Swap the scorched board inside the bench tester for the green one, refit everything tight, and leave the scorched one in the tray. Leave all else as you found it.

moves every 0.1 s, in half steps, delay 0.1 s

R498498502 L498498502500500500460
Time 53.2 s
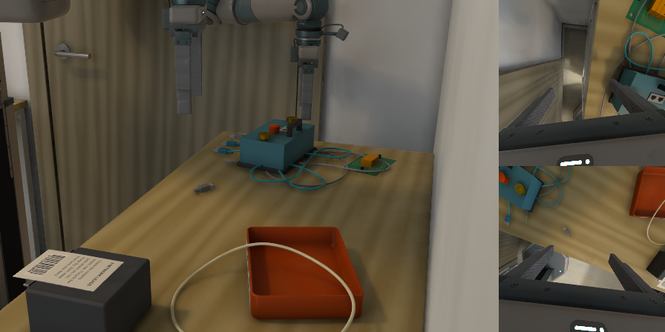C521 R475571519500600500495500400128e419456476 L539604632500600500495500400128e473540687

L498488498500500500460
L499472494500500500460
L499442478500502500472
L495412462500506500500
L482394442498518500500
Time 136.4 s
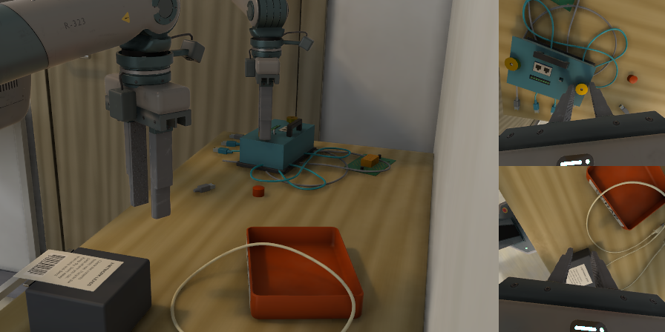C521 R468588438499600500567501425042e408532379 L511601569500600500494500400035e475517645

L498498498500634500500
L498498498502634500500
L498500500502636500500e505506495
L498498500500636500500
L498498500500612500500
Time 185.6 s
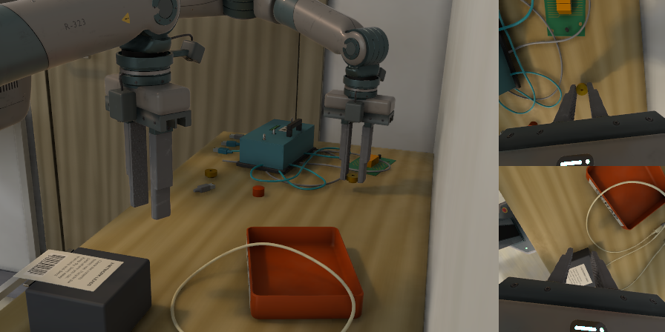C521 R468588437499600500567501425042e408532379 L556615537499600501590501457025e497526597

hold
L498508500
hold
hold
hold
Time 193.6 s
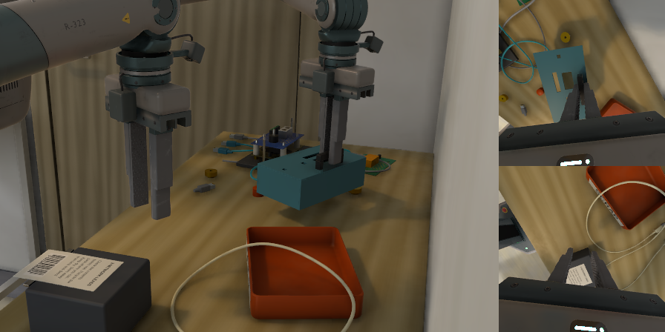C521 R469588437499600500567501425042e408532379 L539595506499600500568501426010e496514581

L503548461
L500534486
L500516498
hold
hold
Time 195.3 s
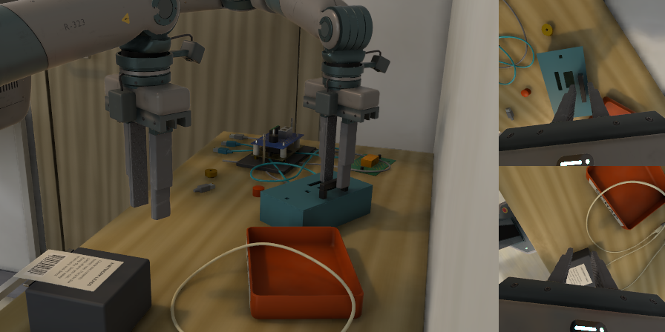C521 R468588437499600500567501425042e408532379 L540601499500600501565500424027e497519571

L478454596500532500500e496470593
L472482625500540500500e494486624
L470500639498546502500e490502637
L469506643500548502500e482506638
L469506643500548502500e475508632
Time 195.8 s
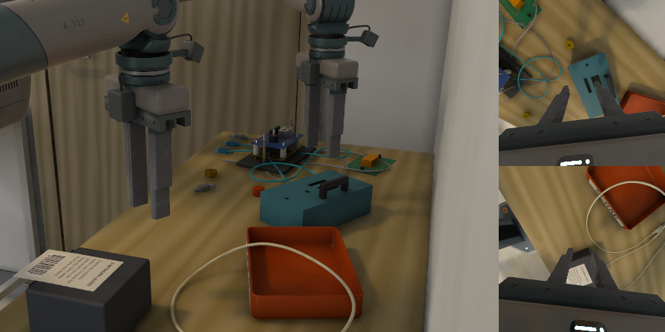C521 R468588437499600500567501425042e408532379 L536593521501600500544500410058e496513593

L469504643500548502500e469510629
L468504641500548502500
L468504641502548502500
L468506641502548500500
L468506641502548500500
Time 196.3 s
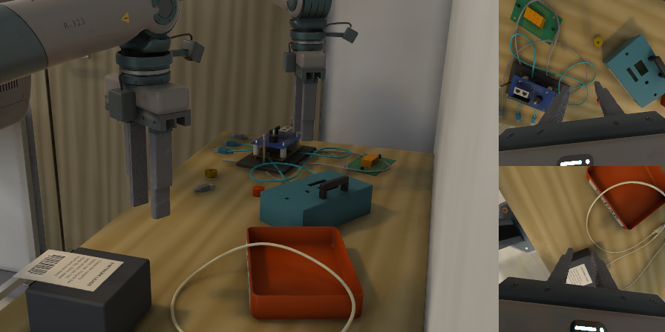C521 R468588437499600500567501425042e408532379 L530594548500600500513500401058e488515622

L468506641500548500500e438522613
L468506639500548502500e433518606
L468510637502546502500
L471512619502540502500
L478514592502532500500
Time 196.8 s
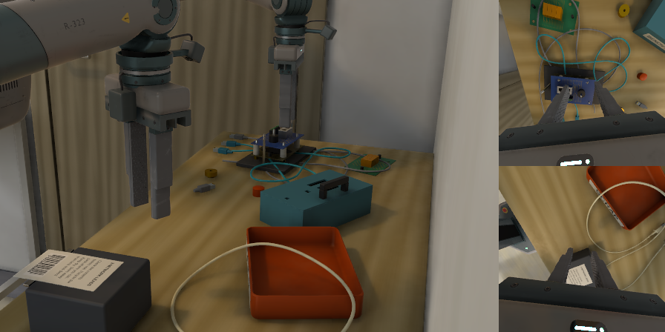C521 R468588438499600500567501425042e408532379 L523596580500600500475500403058e474520647

L485510556502542500500
L492506527502566500500
L495500509502592500500
L496498501500608500500e502498498
L498496500500614500500
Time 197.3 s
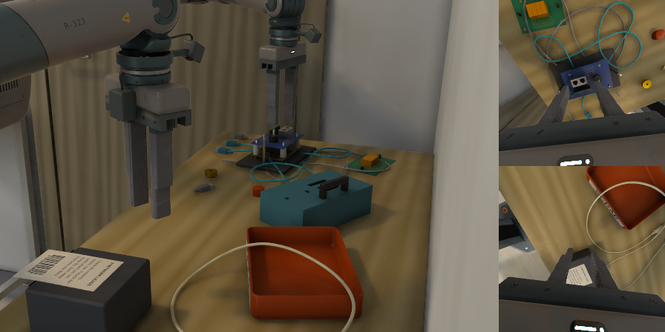C521 R469588438499600500567501425042e408532379 L521598590500600500442500419058e467524656

L498496500500614500500
L498498498500614500500
L498498498500614500500
L498498498500616500500e505502495
L498498500500616500500
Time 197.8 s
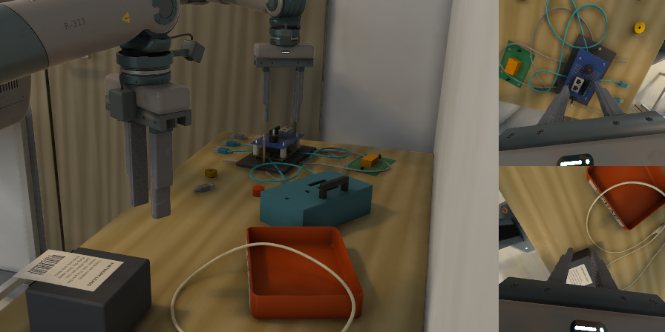C521 R469588438499600500567501425042e408533379 L521598590500600500401500488058e467524656

L496498501500596500500
L496498501500558500500
L498496498500526498500
hold
hold
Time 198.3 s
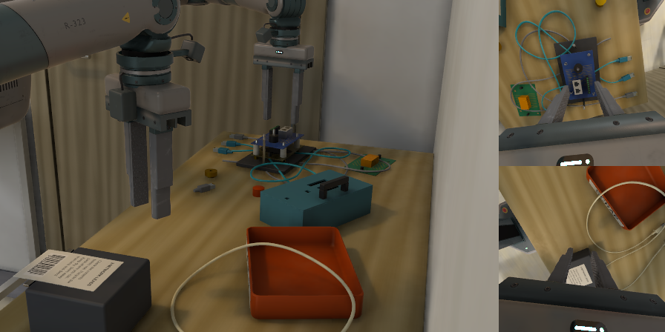C521 R469588438499600500567501425042e408532379 L521598590500600500411500546058e467525656

hold
L498514498
L498532498500498500500
L496546499e507508493
L498546498
L498530498
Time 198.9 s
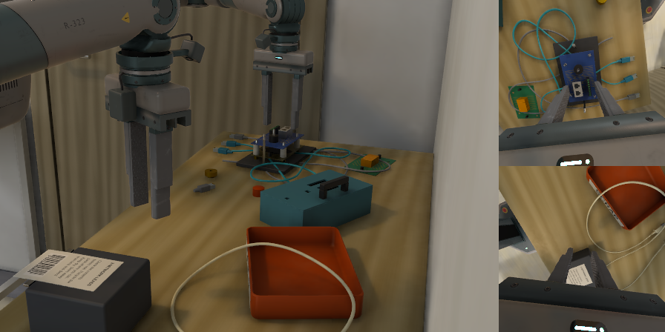C521 R468588438499600500567501425042e408532379 L521602590500600500411500546058e467526656

hold
hold
L496498499500500500495
hold
L498498498500500500495
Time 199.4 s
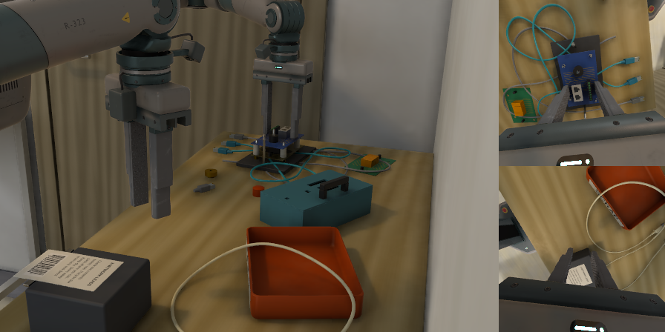C521 R469588438499600500567501425042e408533379 L521606590500600500411500545056e468527655

L498498498500500500495
L498498498500500500495
L498496500500500500495
L498496500500500500495
L498496500500500500495
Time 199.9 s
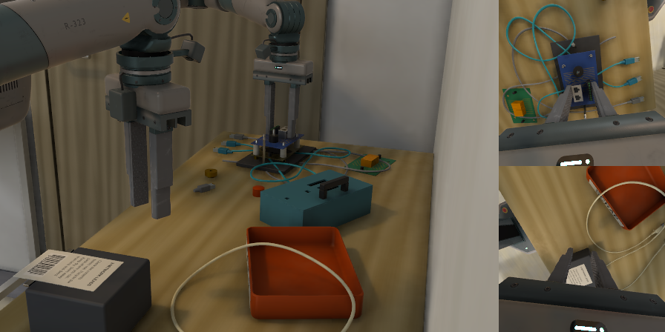C521 R469588438499600500567501425042e408533379 L521607590500600500411500545043e468527655

L498498498502500500495
hold
L496498499500500500495
L496498501500500500504
hold
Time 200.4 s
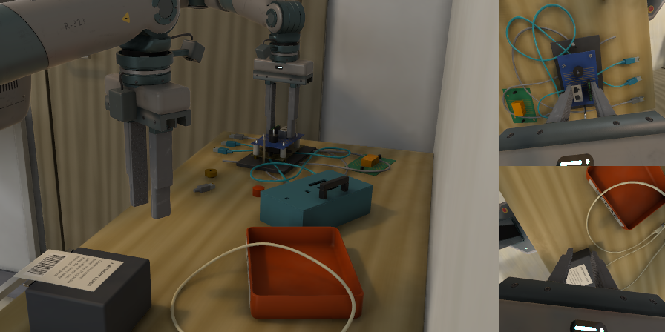C521 R468588438499600500567501425042e408533379 L521606590500600500411500545041e468527655

hold
L498488498
L498478498
L498470498
L498470498
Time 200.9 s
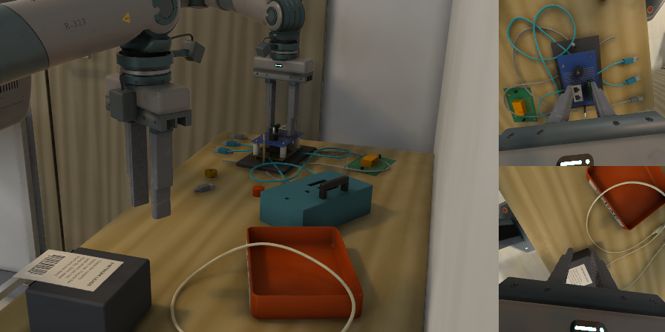C521 R469588438499600500567501425042e408533379 L521605590499600500411499545040e468526655

L498478498
L498486500
hold
hold
hold
L498492498
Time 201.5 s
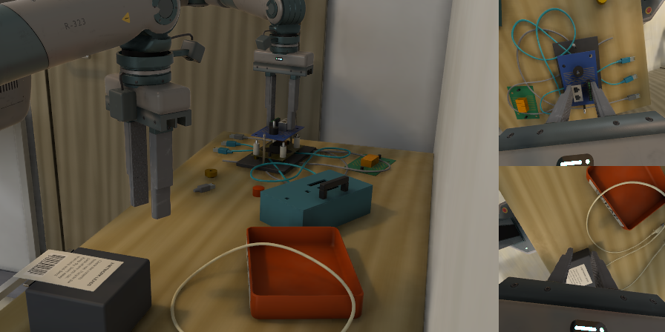C521 R469588438499600500567501425042e408533379 L521602590499600500411499545040e467525655

L498484498
L498472498
L495462493
L484452468
L472450437
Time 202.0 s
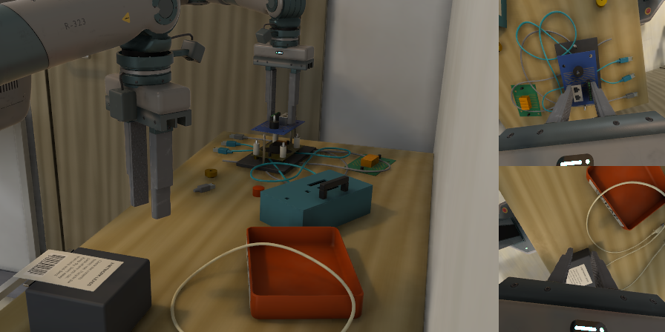C521 R469588438499600500567501425042e408533379 L521597589500600500411500545040e467524656

L459456403e540468450
L450466382e548464437
L444480370e555464424
L442490368
L444506370
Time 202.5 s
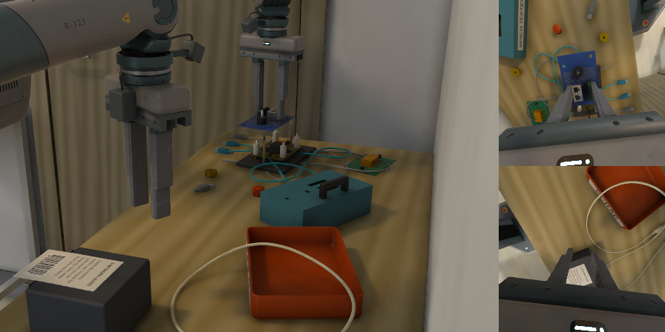C521 R468588437499600500567501425042e408532379 L512590568500600501411500545040e475518646

L445522372
L445542376e557500400
L448554378e555506394
L448562380e552512390
L448562382
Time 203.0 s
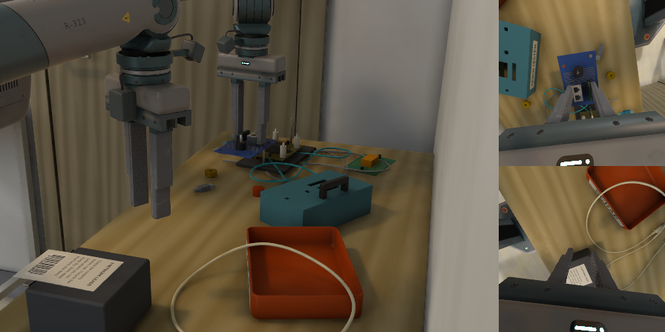C521 R469588437499600500567501425042e408532379 L502597541500600501411499545040e487516626

L448562382
L451564385
L459568405
L468570428e521538416
L480558458
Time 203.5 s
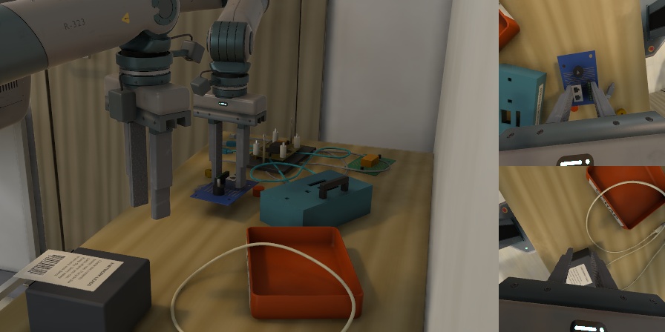C521 R468588437499600500567501425042e408532379 L492612518499600501411499545040e496522602

L489542481
hold
L498508502
hold
L498500502
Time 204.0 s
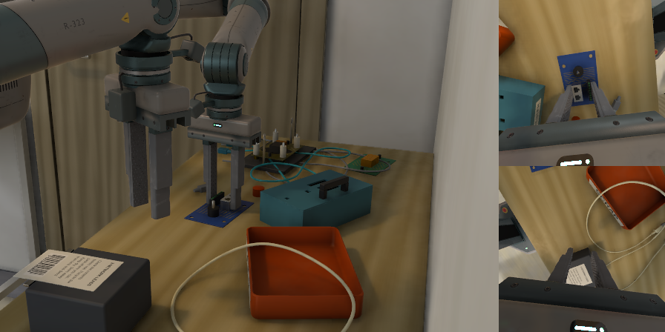C521 R468588437499600500567501425042e408532379 L491619514500600500411500545040e497526595

hold
hold
L498500502500500500517
hold
hold
hold
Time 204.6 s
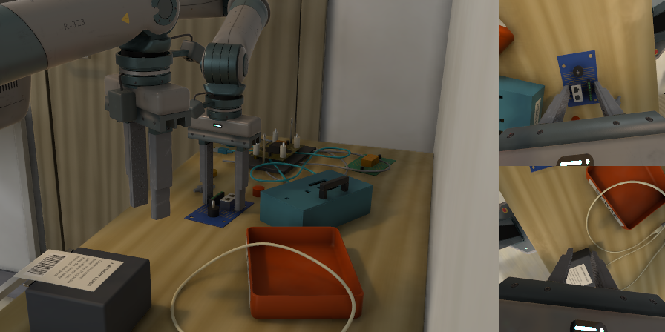C521 R468588437499600500567501425042e408532379 L491619514500600500411500545057e497526595

L498488500
L498472500
L502452514500496500500
L507432539500488500500
L517426570500476500495
L524434602500466500500e471468601
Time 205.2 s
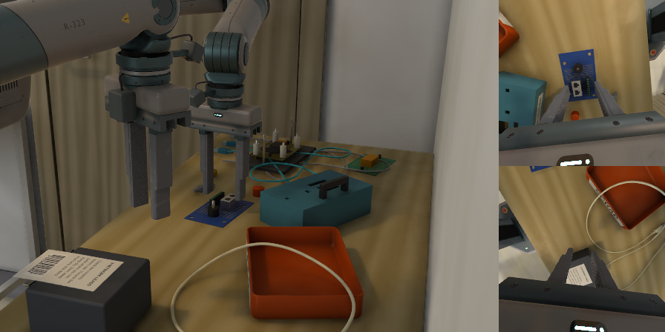C521 R468588437499600500567501425042e408532379 L491613516500600500410500543057e496523598

L530448621500458500495e461474620
L532454633502454500500
L532458635502454500495
L532456633502454500500
L532458633500454500495e437496615
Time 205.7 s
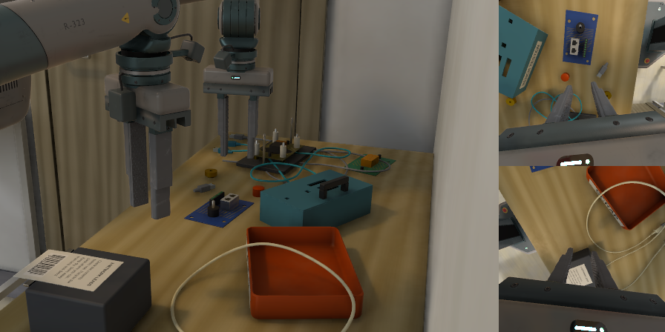C521 R468588437499600500567501425042e408532379 L497601540500600500401500516043e488517624

L532462633500454500500
L531482631502454500495
L529512625502456500500
L524534606502460500495
L516544575502470500500
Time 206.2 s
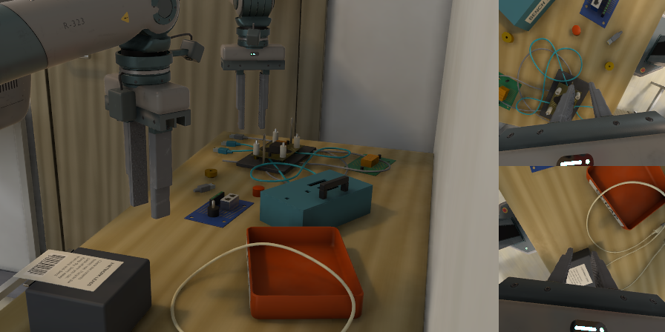C521 R468588438499600500567501425042e408532379 L504596568500600499402500482033e474519647

L509536541502458500497
L504520518502426500500e498504502
L501506504500394500500e500496500
L498500500500376500500
L496498499500392500500
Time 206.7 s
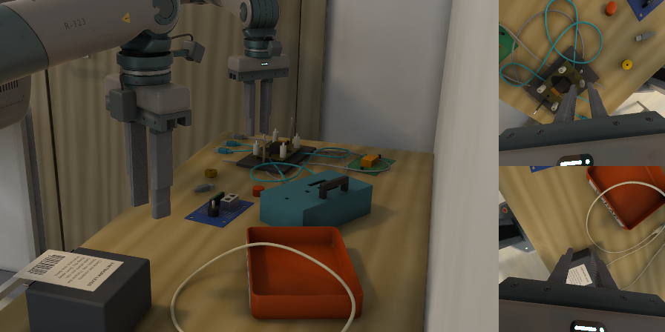C521 R469588437499600500567501425042e408533379 L507603578500600500418500443025e469523653

L496498501500432500500
hold
hold
hold
hold
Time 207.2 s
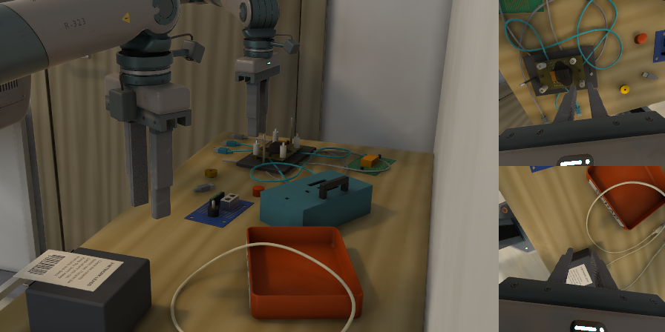C521 R469588438499600500567501425042e408532379 L507603578500600500454500411025e469523654

L498506498
L498516498
L498534498
L498546498
L500544498
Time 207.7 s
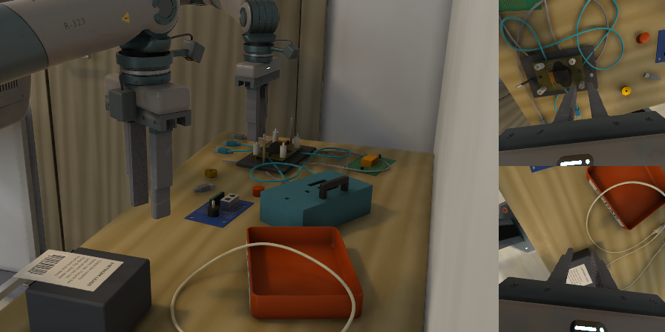C521 R468588438499600500567501425042e408532379 L507606578500600500454500411025e469524653

L498534498
L498518498
hold
hold
L498498500500500500495
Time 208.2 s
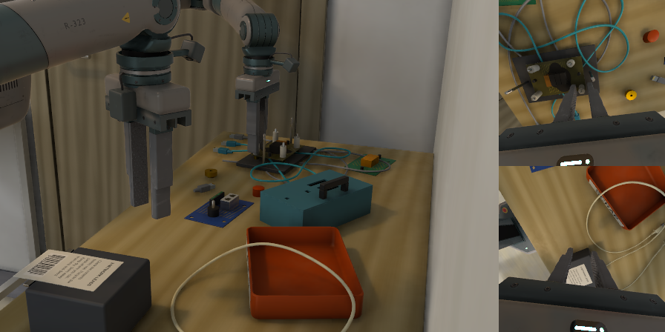C521 R468588438499600500567501425042e408532379 L507612578500600500454500411025e470527653

hold
L498498500500500500495
L498498498502500500495
hold
L498498498500500500495
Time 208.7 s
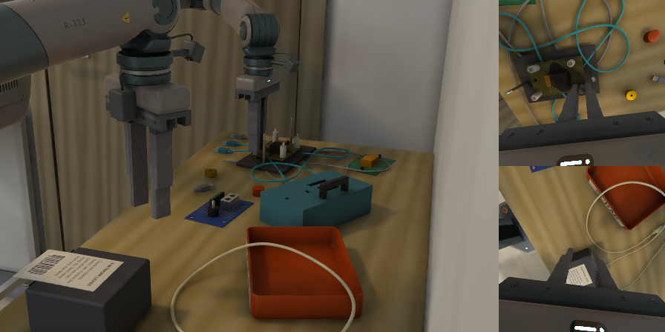C521 R468588438499600500567501425042e408532379 L507612578500600500454500411015e470527653

hold
L498498500500500500496
hold
L498498500500500498496
Le501490496
hold
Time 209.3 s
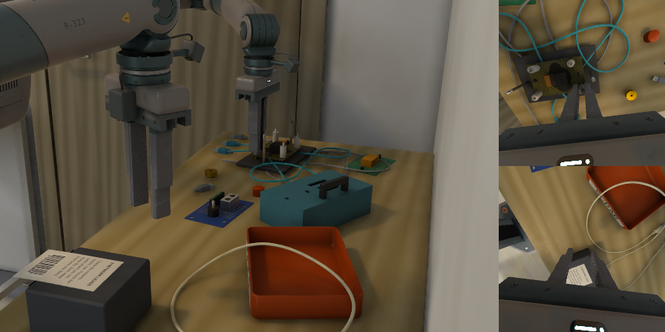C521 R468588438499600500567501425042e408532379 L507612578500600500454500411012e471527653

hold
hold
hold
L498488498
L498476498
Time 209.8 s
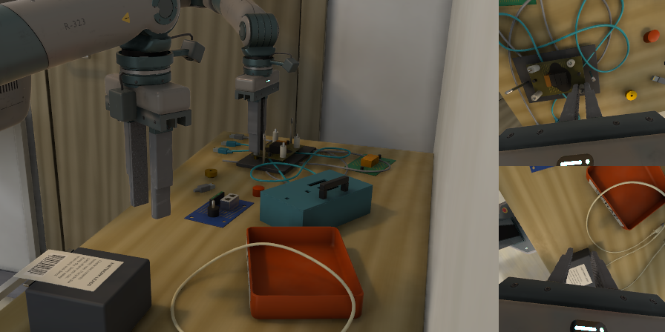C521 R469588438499600500567501425042e408533379 L507612578500600500454500411012e470526653

L498456498
L498440500
L496442501
L496454501
L498472498
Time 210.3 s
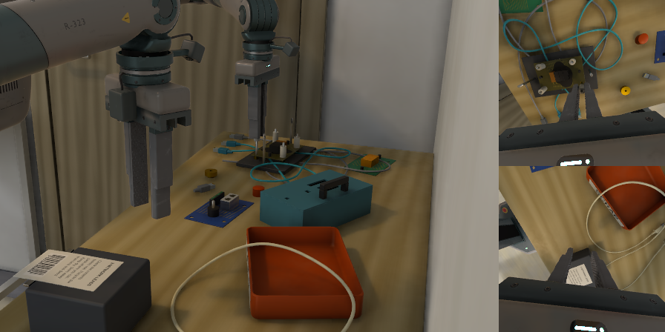C521 R468588438499600500567501425042e408533379 L507604578501600500454500411012e469523653

hold
hold
L498498500
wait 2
L489496489
L479498479
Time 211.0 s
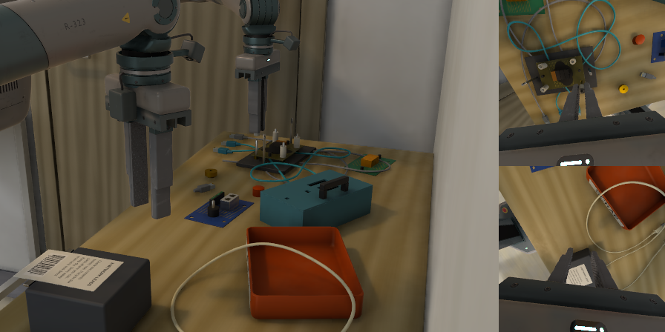C521 R468588438499600500567501425042e408533379 L507601578500600500454500411012e469522654

L462512459
L450532444
L438550431
L438562429500500502500
L450566444e540516454
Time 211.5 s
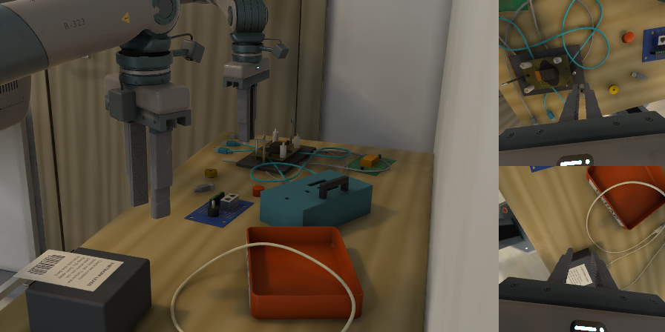C521 R468588438499600500567501425042e408533379 L500605569501600500454501411012e473523649

L467564464e531518462
L482550484
L491534495
L496516499
hold
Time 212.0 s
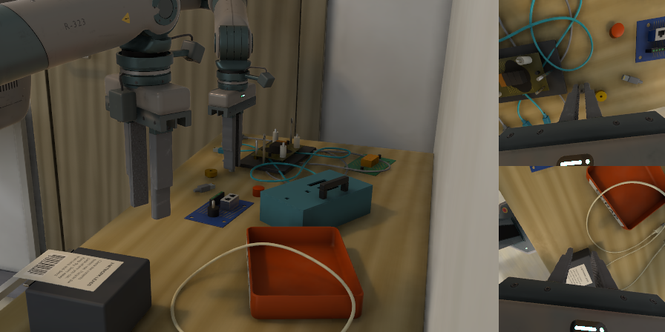C521 R468588437499600500567501425042e408532379 L493617562500600500454500411012e479526642

hold
L498500500500500500516
hold
hold
hold
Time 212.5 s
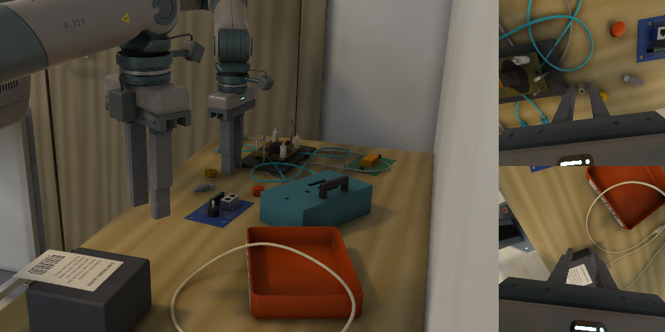C521 R468588437499600500567501425042e408532379 L493618562500600500454500411028e479527642

L498496500
L498482498
L500466500
L508436503
L521410509500500500496
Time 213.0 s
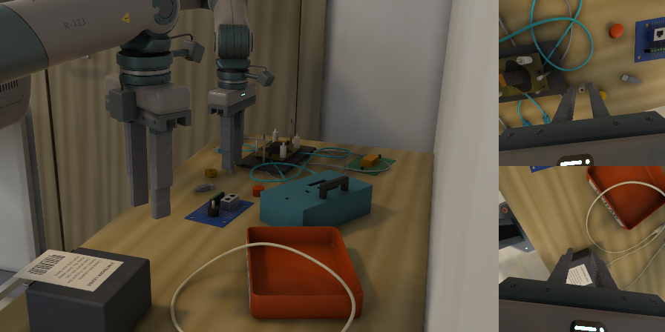C521 R469588437499600500567501425042e408532379 L493615562500600500454500411028e479526642

L541394517
L558394527e483458512
L579420534
L596452540
L603496543
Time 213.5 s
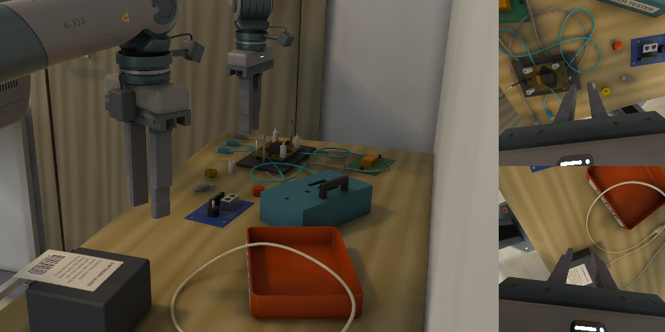C521 R468588437499600500567501425042e408532379 L505596567500600500454500411024e475519646

L596528542
L573542533
L545540520
L519526510
L506512503
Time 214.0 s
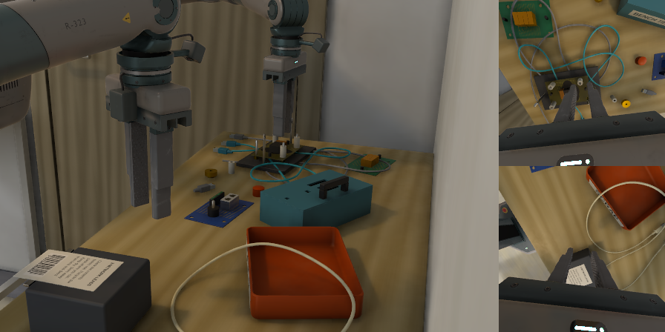C521 R469588438499600500567501425042e408532379 L521601573499600500454499411024e476521645

hold
hold
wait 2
L496508501
L496518501
L498534500e507506491
